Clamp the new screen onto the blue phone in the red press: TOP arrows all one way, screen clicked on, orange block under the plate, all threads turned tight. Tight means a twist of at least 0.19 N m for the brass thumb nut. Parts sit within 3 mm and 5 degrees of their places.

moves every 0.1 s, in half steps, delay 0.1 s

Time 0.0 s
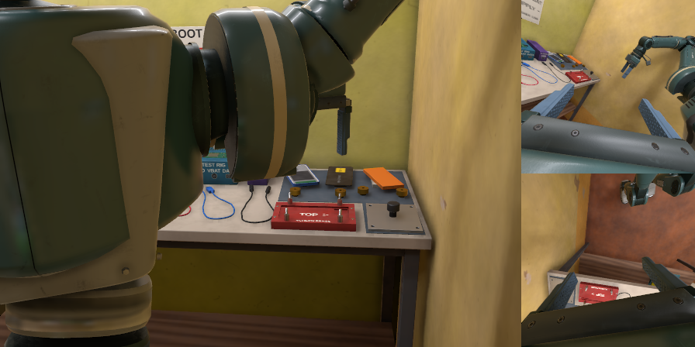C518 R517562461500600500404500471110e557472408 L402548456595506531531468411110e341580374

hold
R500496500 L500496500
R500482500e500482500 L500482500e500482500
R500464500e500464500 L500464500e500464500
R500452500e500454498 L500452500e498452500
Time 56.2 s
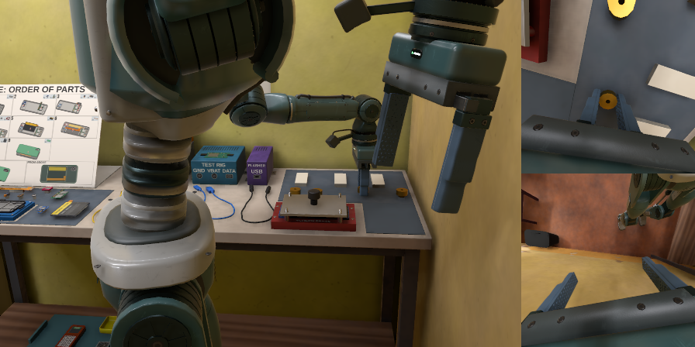C518 R533539367483599498478498598110e492450325 L561620564500600499498501600027e489556544

L479468491500416500500
L465464484500398500500
L451466477500388500500e453536474
L437472470498386500500
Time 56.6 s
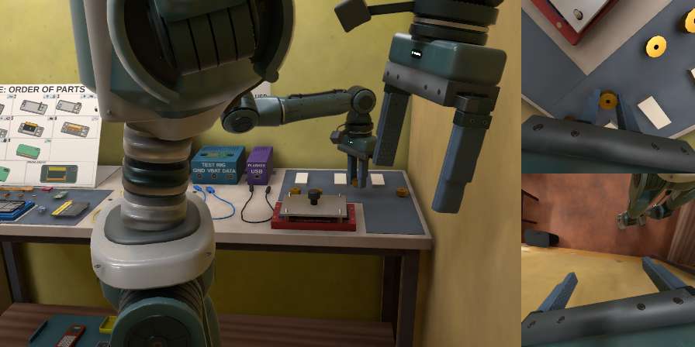C518 R533539367483599498478498598110e492450325 L556613562501600500443501582027e485559542

L428476466498384500500
L421480463500384500500
L419482462500386502500
L418486460499386502500
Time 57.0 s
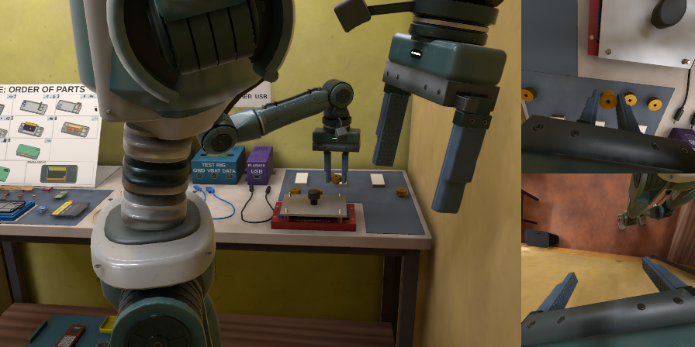C518 R533539367483599498478498598110e492450325 L540608555501600500401501513027e472568534

L421490461498386500500
L424494465500386500500
L428496466500384502500
L439498469499384502500e485518413
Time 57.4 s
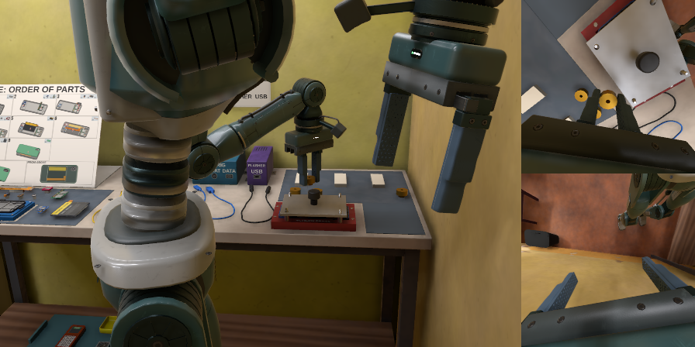C518 R533539367483599498478498598110e492450325 L521606547501600500431501428027e461578511

L451502475498386500500e479508439
L467504483500400500500e482504461
L481504490500418502500e496502468
L493502496500442502500e508502475
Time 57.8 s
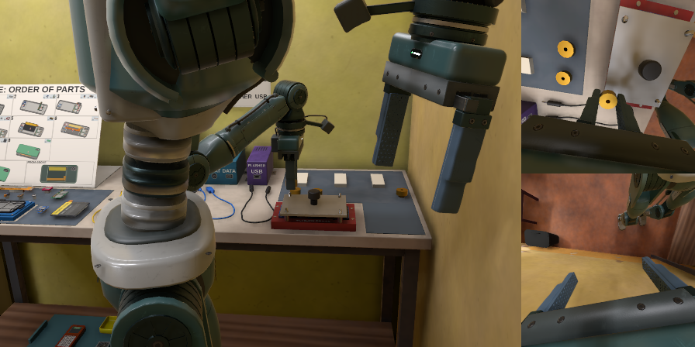C518 R533539367483599498478498598110e492450325 L513606543501600500490500400027e458579502

L500500498500464500500
hold
L500500500500496500500
hold
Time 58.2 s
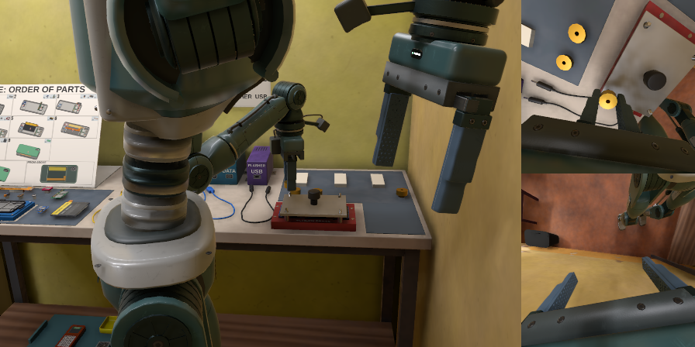C518 R533539367483599498478498598110e492450325 L513607543500600500513500401027e460579498

hold
L500506500
L500510500
L500510498
L500508498
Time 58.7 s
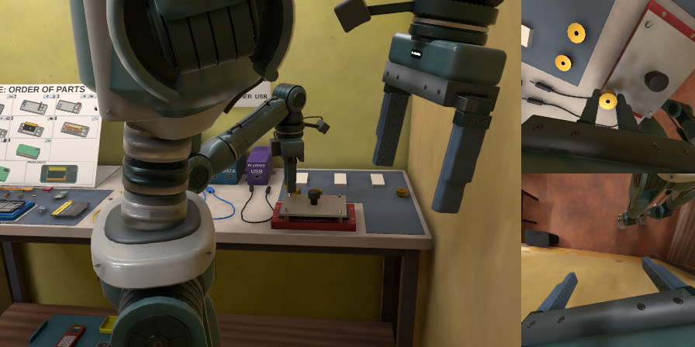C518 R533539367483599498478498598110e492450325 L513608543500600500513500401027e460579498

L500506500
L500506500
L500506500
L500506500500508500500
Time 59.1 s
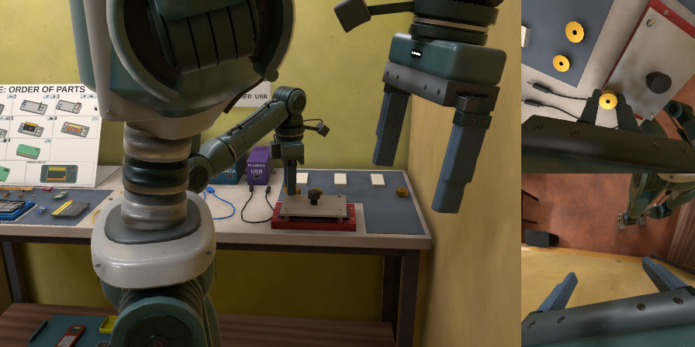C518 R533539367483599498478498598110e492450325 L513610543500600500513500401027e460579497

L500502500500550500500
L500502500500594500500e450492559
L500502500500618500500
L500502500500622500500
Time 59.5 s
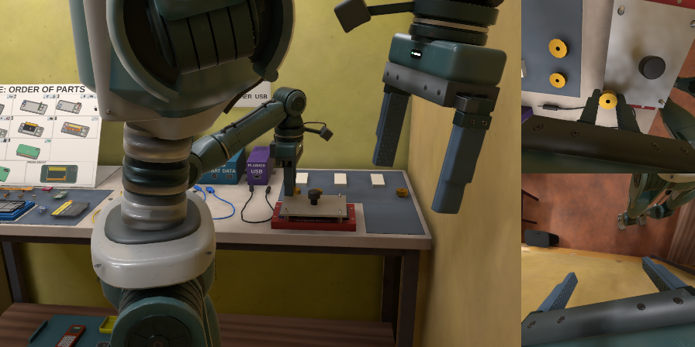C518 R533539367483599498478498598110e492450325 L513610543500600500469500405027e455578503

L500502500500624500500e450470582
L500502500500624500500
L500502500500624500500
L500502500500624500500
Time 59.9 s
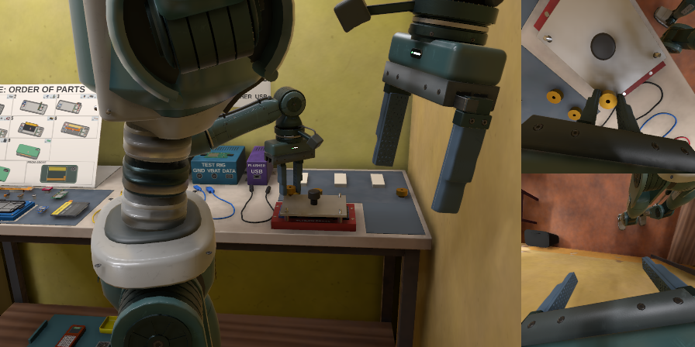C518 R533539367483599498478498598110e492450325 L513610542500600500406500466027e444573520

L500502500500622500500
L500502500500624500500
L500504502500624500500
L500504502500624500500
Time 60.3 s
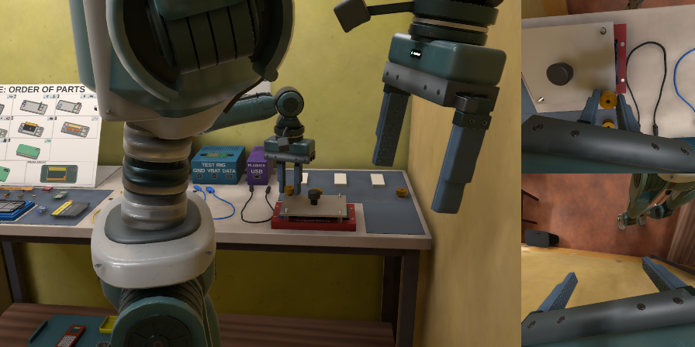C518 R533539367483599498478498598110e492450325 L513610542500600500414501552027e439563535

L500504502500622500500
L500504502500624500500
L500504502500624500500
L500504502500624500500
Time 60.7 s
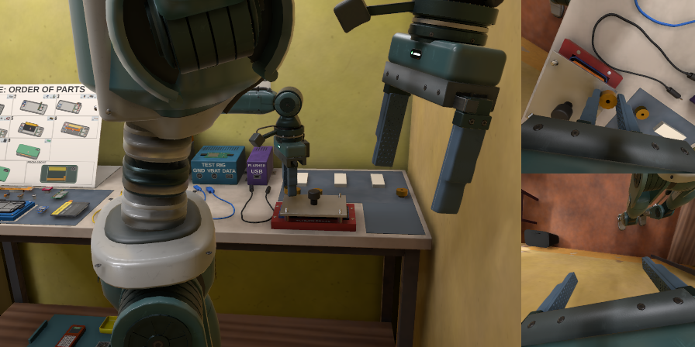C518 R533539367483599498478498598110e492450325 L513610542500600499487501599027e439551549

L500504502500622500500
L502504500500622500500
L502504500500624500500
L502504500500624500500
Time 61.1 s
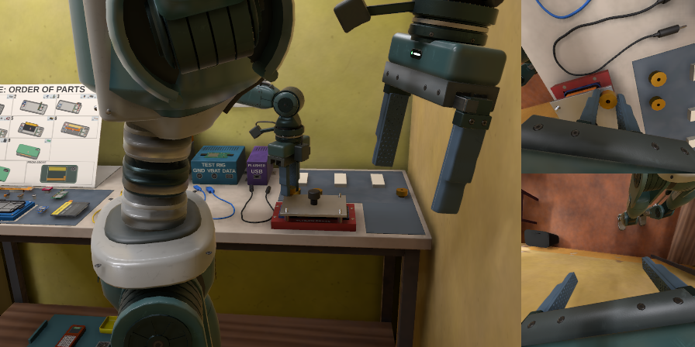C518 R533539367483599498478498598110e492450325 L513610542500600499568500573027e442538560

L502504500500624500500
L502504500500624500500e516472517
L502504500500624500500
L502504500500626500500
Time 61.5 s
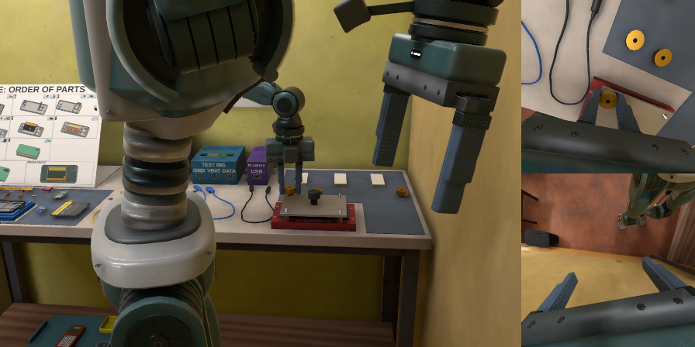C518 R533539367483599498478498598110e492450325 L513610542500600499600500492027e446529565

L500504500500624500500
L500504500500616500500
L500504500500576500500
hold
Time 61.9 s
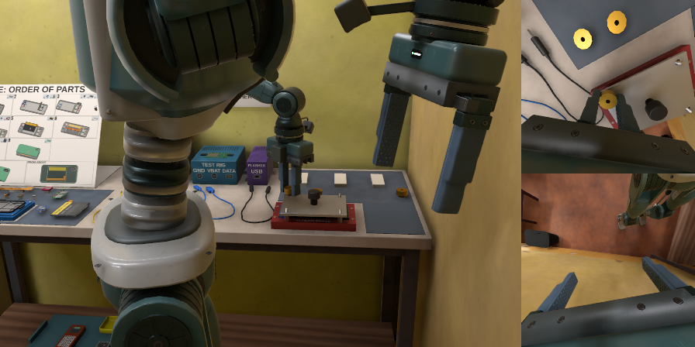C518 R533539367483599498478498598110e492450325 L513610541500600499561499420027e450524568

hold
L500502500500500500500
L500504500500492500510
L500502500500450500506
L502500500500404500500e488520493
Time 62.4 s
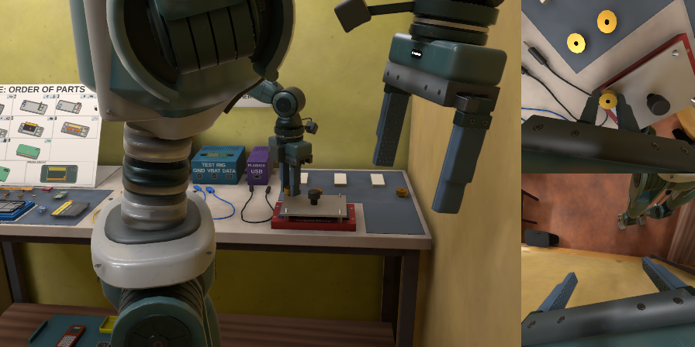C518 R533539367483599498478498598110e492450325 L513610541500600499557499418031e450524568

L502498500500382500500
L502498500500378500500
L502498500500376500500e484528485
L502500500500376500500
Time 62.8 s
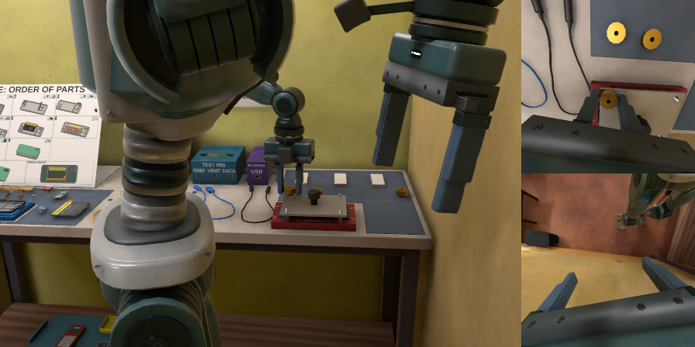C518 R533539367483599498478498598110e491450325 L513610542500600498598500481033e447528566

L500502500500376500500
L500500500500376500500e479544472
L500500500500376502500
L500500500500376502500
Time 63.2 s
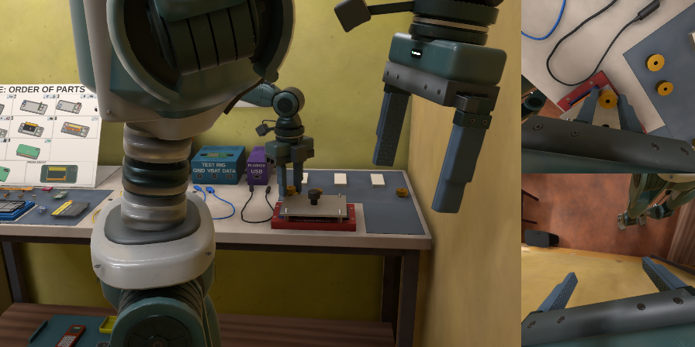C518 R533539367483599498478498598110e492450325 L513610542501600498576500565033e443536562

L500500500500376500500
L500500500500376500500
L500500500500376500500e487560447
L500502500500376500500
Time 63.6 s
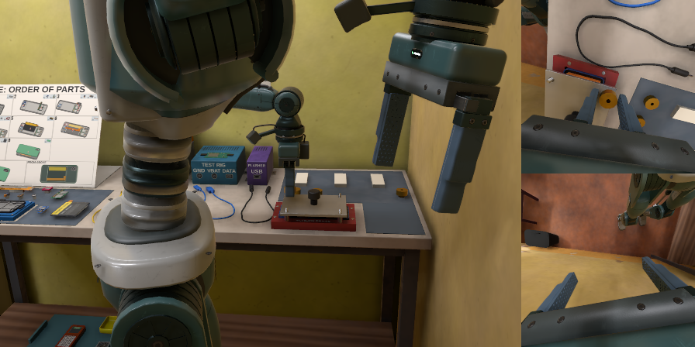C518 R533539367483599498478498598110e492450325 L513610542500600499486501599033e439550551

L500502500500378500500
L500500500500378502500
L500500500500376502500
L500500500500376500500
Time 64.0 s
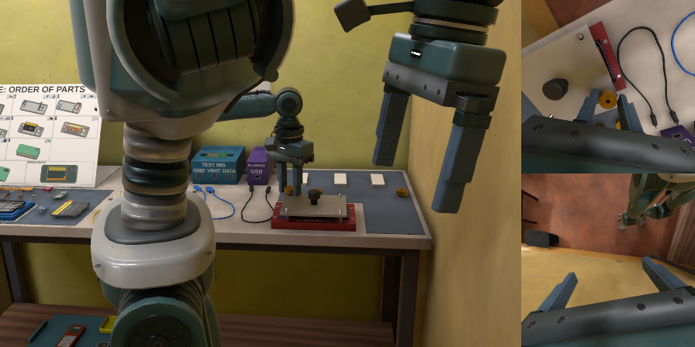C518 R533539367483599498478498598110e492450325 L513610542500600499420501560033e438559541

L500500500500378500500
L502500500500376500500
L502500500500376502500
L500500500500394502490
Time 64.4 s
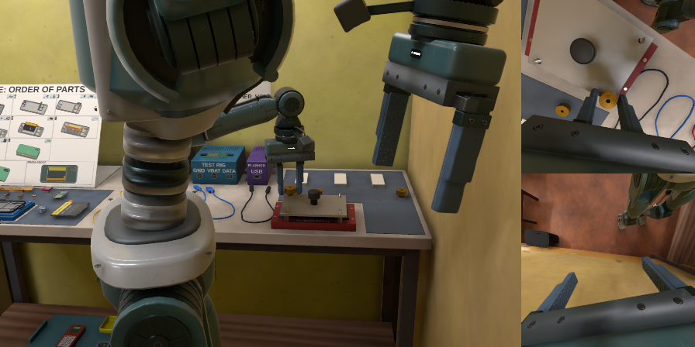C518 R533539367483599498478498598110e492450325 L513610543501600499403500474033e442570525

L500500500502478500500
L500500500502568500500
L500500500502616500500
L500500500500624500500
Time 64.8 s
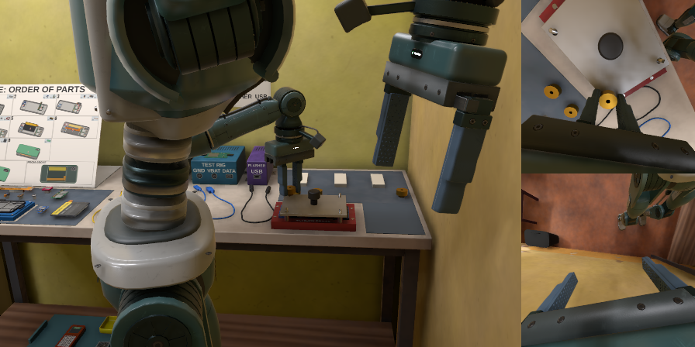C518 R533539367483599498478498598110e492450325 L513610542500600499406500465028e442570525

L500500500500626500500e477446584
L500500500500624498500
L500500500500622500500
L500500500500624500500
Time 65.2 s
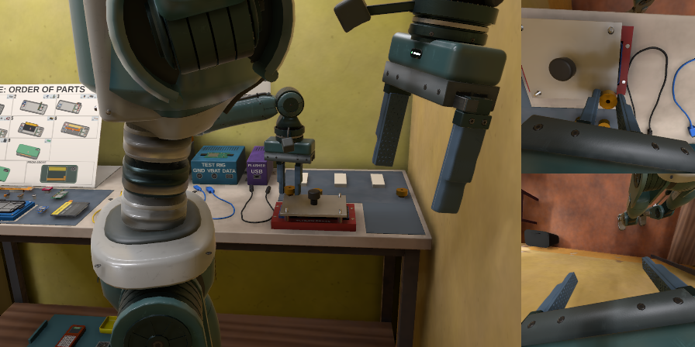C518 R533539367483599498478498598110e492450325 L513610542500600499414500552028e439559541

L500500500500624498500
L502500500500622498500
L502500500500622500500
L502500500500624500500
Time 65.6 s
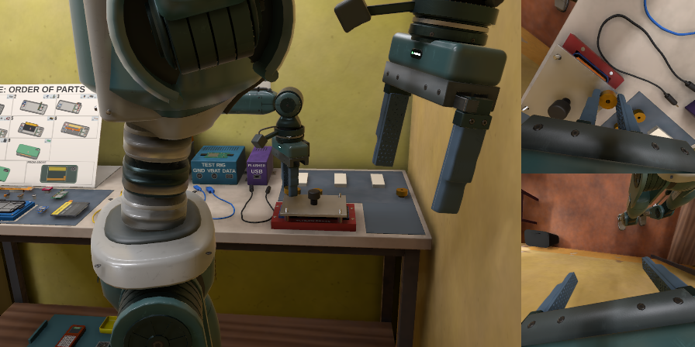C518 R533539367483599498478498598110e492450325 L513610542500600499476501597028e439549551

L502500500500624498500
L502500500500622500500
L502500500500622500500
L502500500500624500500e518462524
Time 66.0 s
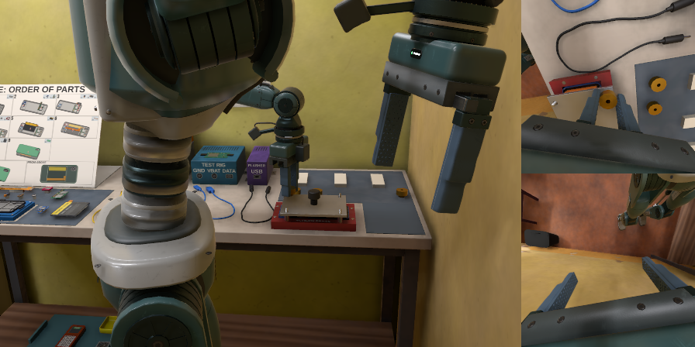C518 R533539367483599498478498598110e492450325 L513610542500600499560501580028e443537561

L502500500500624500500
L502500500500626500500
L502500500500626500500
L502500500500622500500
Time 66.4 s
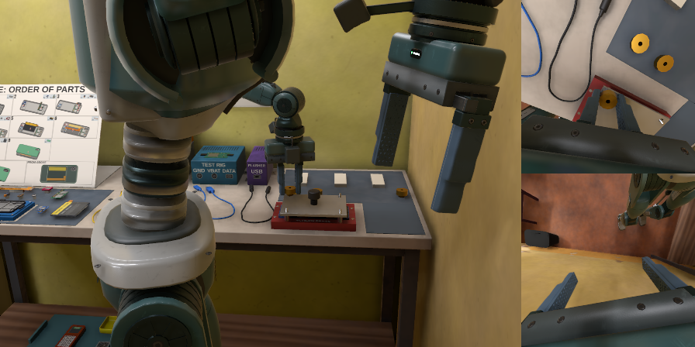C518 R533539367483599498478498598110e492450325 L513610542500600499600500502028e447529565

L500500500500624500500
L500500500500624500500
L500500500500624500500
L500500500500616500500
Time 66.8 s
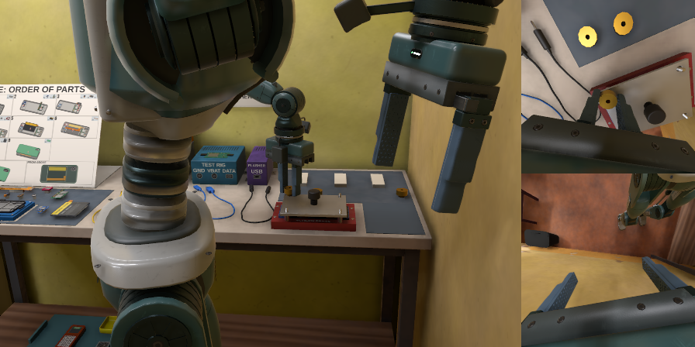C518 R533539367483599498478498598110e492450325 L513610541500600499565499424028e450524568

L500500500500576500500
hold
hold
L500500500500500500500
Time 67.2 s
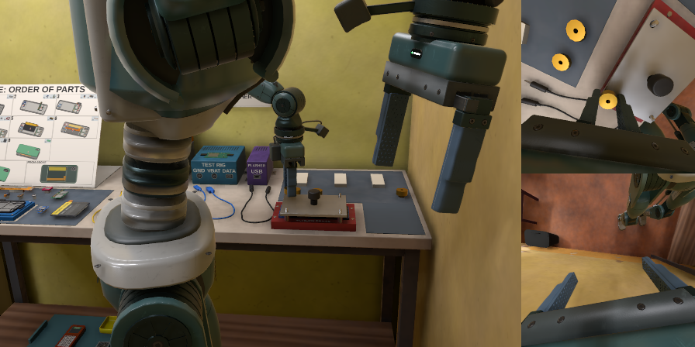C518 R533539367483599498478498598110e492450325 L513610541500600499515498401028e451522569

L500500500500492500510
L500500500500450500506e493512496
L500500500500406500500
L500500500500380500500
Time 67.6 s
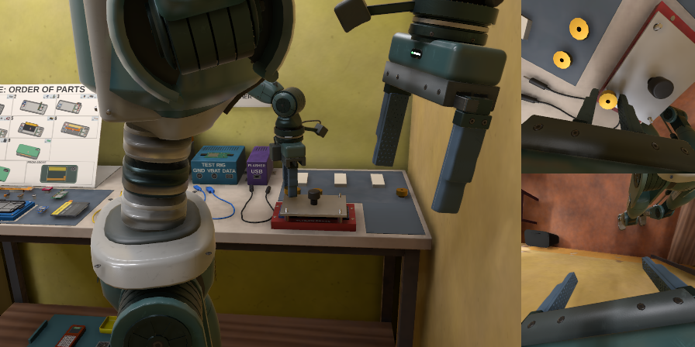C518 R533539367483599498478498598110e492450325 L513610541500600499528499404034e450523568

L500500500500378500500
L500500500500376500500
L500500500500376500500e487526487
L500500500500376500500
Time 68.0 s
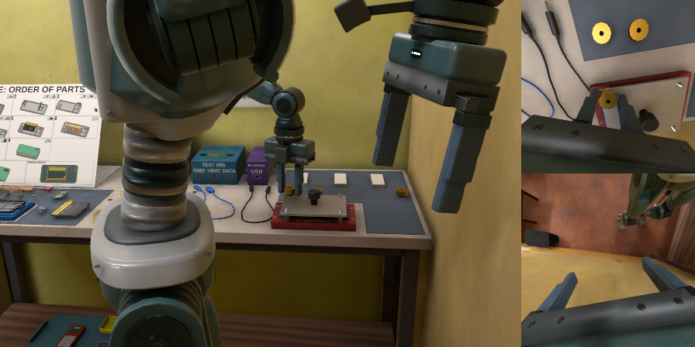C518 R533539367483599498478498598110e491450325 L513610542500600499592499460034e448526567

L500502500500376500500
L500502500500376500500
L500500500500378500500e480542476
L500500500500376500500
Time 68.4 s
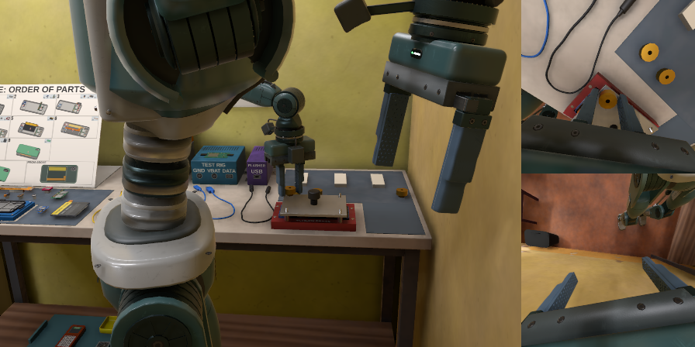C518 R533539367483599498478498598110e492450325 L513610542500600499588500547034e445533563

L500500498498376500500
L500500500500376500500
L500500500500378500500
L500500500500378500500e485560448
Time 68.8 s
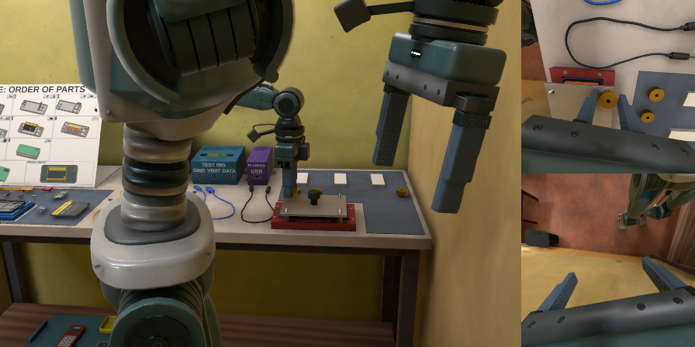C518 R533539367483599498478498598110e491450325 L513610542500600499519501598034e441543557

L500500500500376500500
L500500500500376502500
L500500500500378500500
L500500500500376500500
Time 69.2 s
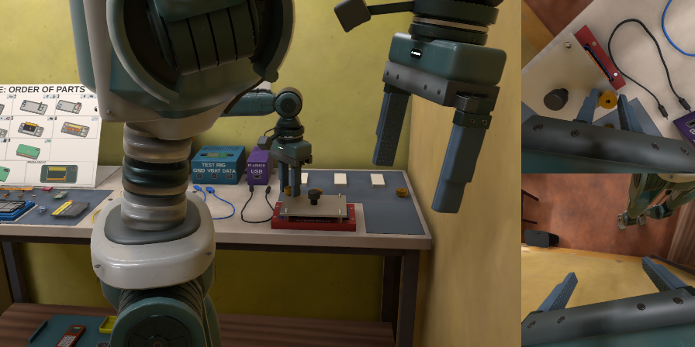C518 R533539367483599498478498598110e492450325 L513610542500600499427501568034e438558542

L500500498500378500500
L502500500500378500500
L502500500500394500490
L500500500500476500500
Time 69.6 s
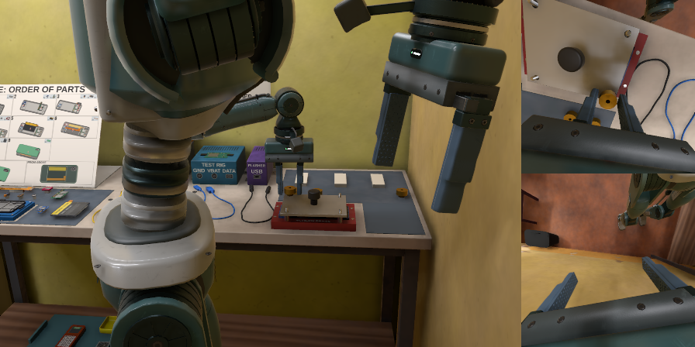C518 R533539367483599498478498598110e492450325 L513610542501600499400501497034e440567531

L500502500500566500500
L500502500502616500500
L500502500502624500500
L500502500500624500495
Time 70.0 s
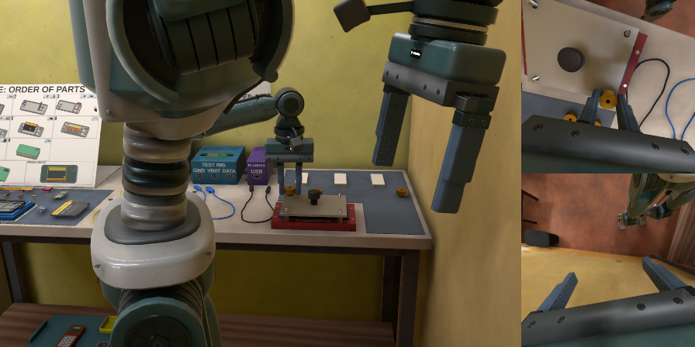C518 R533539367483599498478498598110e492450325 L513610542500600499405501531028e439561538

L500502500500624500500
L500502500500624500500
L500502500500624500500
L502502500500624500500
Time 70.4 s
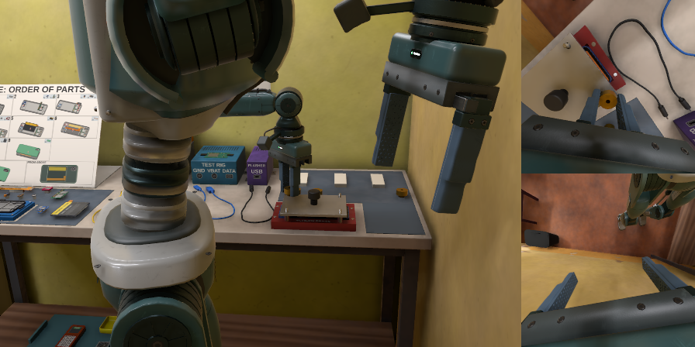C518 R533539367483599498478498598110e492450325 L513610542500600499455501589028e439552549

L502502500500622500500
L502502500500622500500
L502502500500624500500
L502502500500624500500
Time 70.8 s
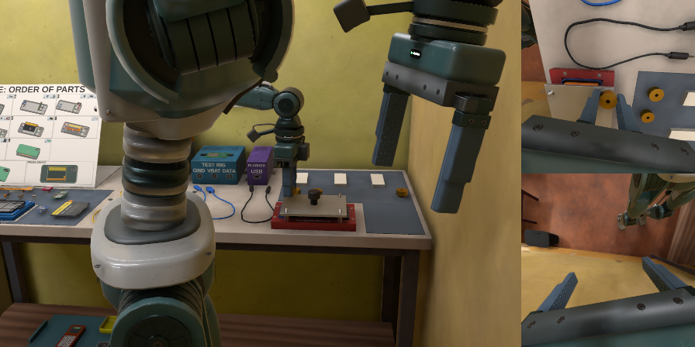C518 R533539367483599498478498598110e492450325 L513610542500600499541501591028e442539559

L502502500500624500500
L502502500500624500500
L502502500500622500500e513476513
L502502500500622500500
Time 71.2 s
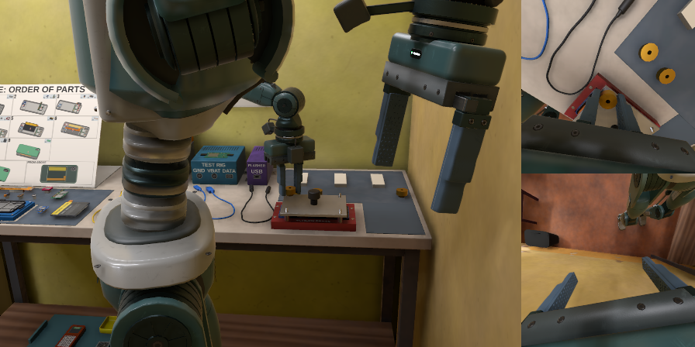C518 R533539367483599498478498598110e492450325 L513610542500600499599500513028e447529566

L502502500500622500500
L502502500500624500500
L500502500500624500500
L500502500500624500500
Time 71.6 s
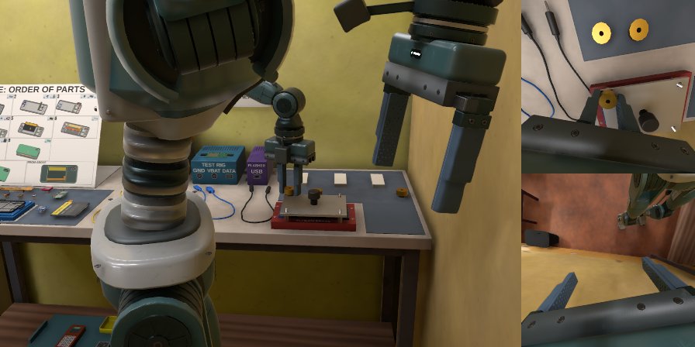C518 R533539367483599498478498598110e492450325 L513610541500600499580499440028e449525567

L500502500500616500500
L500502500500576500500
hold
L500502500500504500500
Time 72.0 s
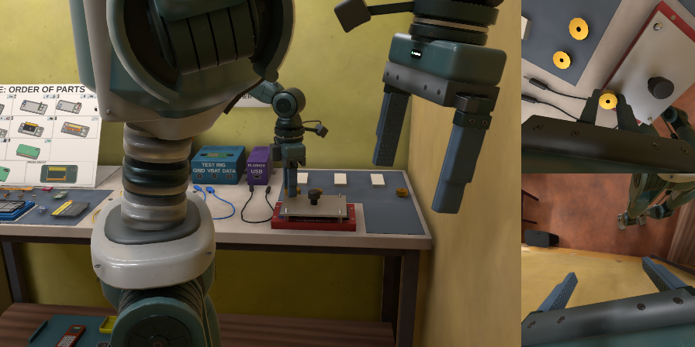C518 R533539367483599498478498598110e492450325 L513610541500600499515499401028e451523568

hold
L500502500500492500510
L500502500500450500506
L500500500500404500500e490514494
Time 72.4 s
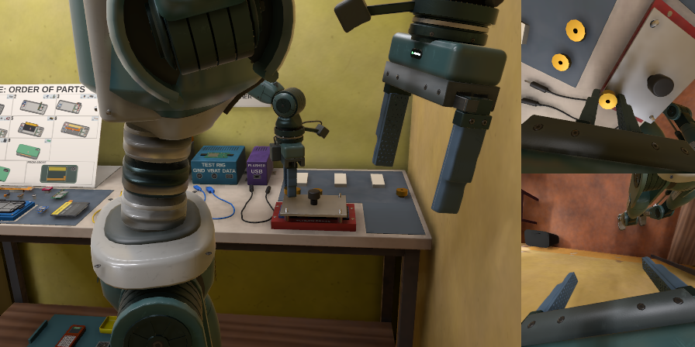C518 R533539367483599498478498598110e492450325 L513611541500600499516499401033e451523568

L500498500500380500500
L500500500500378500500
L500500502500376500500
L500500500500376500500e487524489
